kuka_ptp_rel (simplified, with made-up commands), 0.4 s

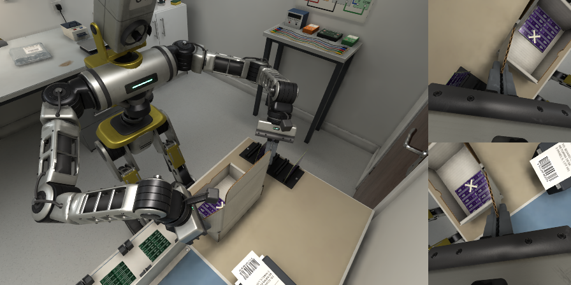R joints 68 31 -45 82 -101 93 -29, 553 -135 145, 17 44 -88, 93 -36 0, 2. L joints 76 43 -62 91 -92 82 -16, 536 150 146, 23 -41 -88, -87 -49 0, 2. Torso joints 382. Base. Camera 748 -314 707, -48 50 -72, 70 71 3

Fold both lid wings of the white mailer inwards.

R: PTP_REL {A1 -3.90, A2 2.22, A3 0.61, A4 12.54, A5 -8.27, A6 -2.05, A7 22.21}
R: GRIP(0.0)
L: PTP_REL {A1 0.67, A2 1.87, A3 -2.99, A4 10.33, A5 -9.19, A6 -2.40, A7 24.31}
L: GRIP(0.0)
SET_torso({t1 0.8})
